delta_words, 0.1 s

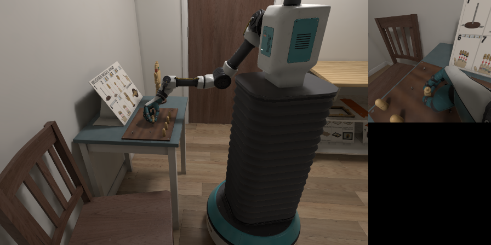R -187 596 1074, 10 74 -66, -99 0 -15, 11, tips 14 31 124, 24 55 126, 6 59 125, -9 40 59, -21 40 54. Base. Camera 1366, -1 50 87, 100 2 0

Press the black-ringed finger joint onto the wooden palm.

R up 53 cw 1 close 11t503513496i498492497m500496498r500501498l500501498 B500500500
